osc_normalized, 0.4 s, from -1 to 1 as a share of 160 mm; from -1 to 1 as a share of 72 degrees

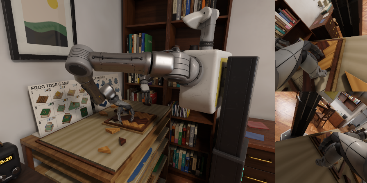R 531 -157 105, -2 3 -100, -70 72 4, 36, tips 14 25 134, 26 77 135, 7 77 135, -11 43 71. L 466 155 57, -2 -3 -100, 50 86 -4, 54, tips 13 -15 134, 26 -86 136, 7 -86 136, -11 -44 68. Base. Camera -177 790 449, 63 -74 -22, -76 -65 1

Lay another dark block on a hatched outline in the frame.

[0.136, 0.111, -0.010, 0.000, 0.001, -0.084, 0.30, 0.000, 0.000, 0.000, 0.000, 0.000, 0.000, 0.000, 0.000, 0.000, 0.000, 0.000, 0.000, 0.002, -0.004, 0.077, 0.000, 0.000, 0.000, -0.05, 0.000, 0.000, 0.000, 0.000, 0.000, 0.000, 0.000, 0.000, 0.000, 0.000, 0.000, 0.000, 0.000, 0.000, 0.000]
